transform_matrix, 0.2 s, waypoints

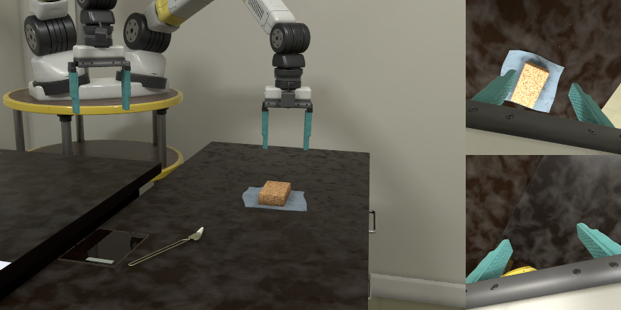R 526 -147 222, 0 0 -100, 0 -100 0, 110. L 728 256 128, 0 0 -100, 56 83 0, 90. Camera 1786 -539 433, -83 50 -25, 51 86 2
right matrix: 1.000 0.000 -0.001 0.526 0.000 -1.000 -0.001 -0.147 -0.001 0.001 -1.000 0.222; gripper: 0.110
left matrix: -0.827 0.561 -0.005 0.728 0.561 0.827 0.004 0.256 0.006 0.001 -1.000 0.128; gripper: 0.090

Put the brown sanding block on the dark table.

right matrix: 1.000 0.000 -0.001 0.526 0.000 -1.000 0.000 -0.147 -0.001 0.000 -1.000 0.222
left matrix: -0.741 0.671 0.002 0.759 0.671 0.741 0.000 0.227 -0.002 0.001 -1.000 0.103
